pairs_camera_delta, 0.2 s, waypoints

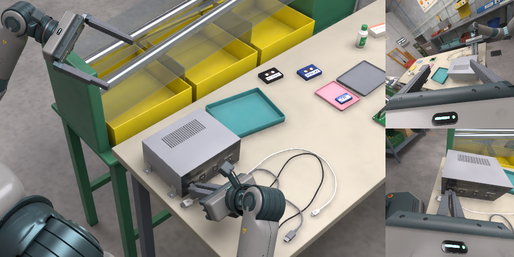R 9 151 1261, -52 -1 85, 76 -45 46, 9. L -186 -163 1253, 91 41 1, -38 85 -37, 128. Camera 1022, 0 -72 -70

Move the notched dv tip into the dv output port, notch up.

R: position x=+5 y=+4 z=-4 rotation rx=+0.1 ry=+0.2 rz=+0.1 grip=-9 | L: position x=-1 y=+0 z=+1
